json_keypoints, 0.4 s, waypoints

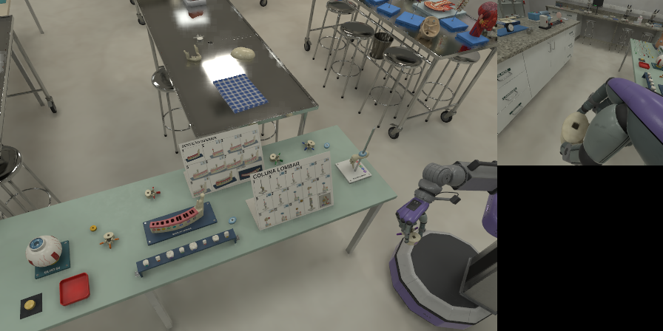R 426 642 402, -41 25 -87, 52 86 0, 24, tips 16 14 122, 16 73 123, 7 33 70, -8 28 64, -17 31 56. Base. Camera 603 1418 1390, 36 -54 -76, -81 -59 3
{"arm": {"points": [476.1, 612.1, 507.2, 415.1, 623.7, 402.2, 437.6, 661.2, 402.4], "thumb": [16.2, 14.1, 122.4], "index": [15.7, 73.1, 122.8], "middle": [7.0, 32.5, 69.7], "ring": [-7.8, 28.3, 63.9], "little": [-16.8, 31.0, 56.1]}, "base": [0.0, 0.0, 0.000]}

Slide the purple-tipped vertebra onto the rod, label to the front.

{"arm": {"points": [475.8, 612.9, 506.9, 418.6, 631.0, 401.9, 433.4, 655.5, 402.0], "thumb": [17.0, 37.5, 117.3], "index": [18.2, 50.5, 118.0], "middle": [6.9, 32.2, 70.4], "ring": [-8.1, 28.5, 63.2], "little": [-16.1, 31.1, 56.6]}, "base": [-0.3, -7.7, 0.001]}
